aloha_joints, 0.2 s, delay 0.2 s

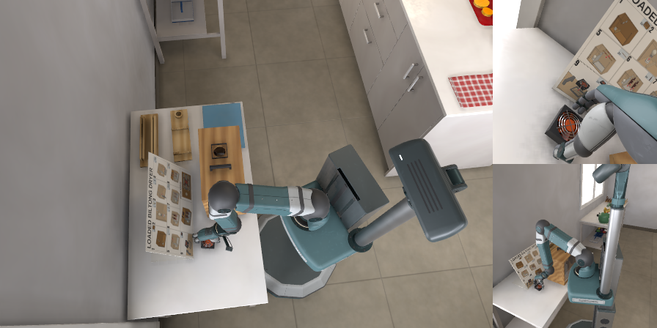R joints 22 58 131 -47 8, 445 -137 804, 5 7 -100, 88 -48 1, 73, tips 15 2 124, 21 91 125, 4 91 126. Torso joints 736. Base. Camera 446 222 2426, -18 -35 -92, -90 44 1
[0.391, 1.019, 2.279, -0.812, 0.138, 0.76, 0.015, 0.002, 0.124, 0.021, 0.091, 0.125, 0.004, 0.091, 0.126, 0.736, 0.000, 0.000, 0.000]

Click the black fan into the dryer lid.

[0.390, 1.033, 2.271, -0.818, 0.138, 0.74, 0.015, 0.006, 0.124, 0.021, 0.088, 0.125, 0.004, 0.089, 0.126, 0.736, 0.000, 0.000, 0.000]
